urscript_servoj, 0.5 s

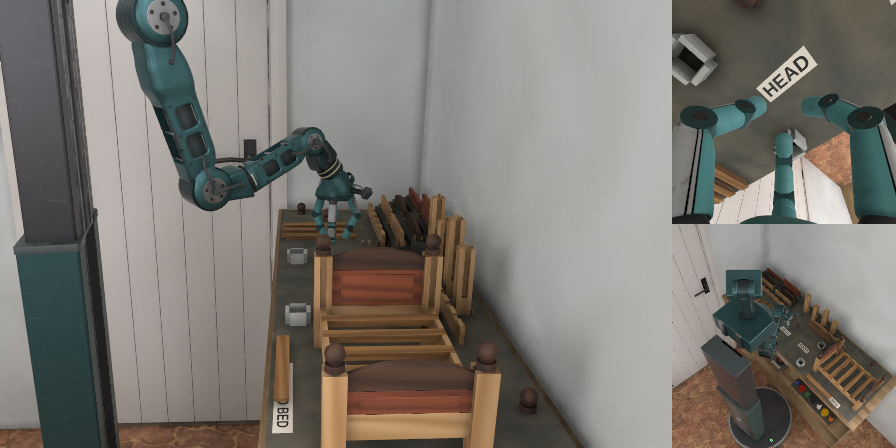R joints -24 9 104 -9 -74 -167, 465 154 103, 0 0 -100, -98 -18 0, 39, tips 0 -28 153, 24 14 152, -24 14 152. Torso joints 810. Base. Camera 150 -1242 580, 21 93 -30, 98 -22 2
servoj([-0.4221, 0.1647, 1.8087, -0.1644, -1.2922, -2.9066])
rq_move(187)
set_thumb([0.000, -0.028, 0.153])
set_index([0.024, 0.014, 0.152])
set_middle([-0.024, 0.014, 0.152])
set_torso([0.810])
set_base([0.000, 0.000, 0.0000])

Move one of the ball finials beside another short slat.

servoj([-0.4254, 0.1662, 1.8063, -0.1678, -1.2912, -2.9038])
rq_move(186)
set_thumb([0.000, -0.029, 0.153])
set_base([0.000, 0.000, -0.1197])
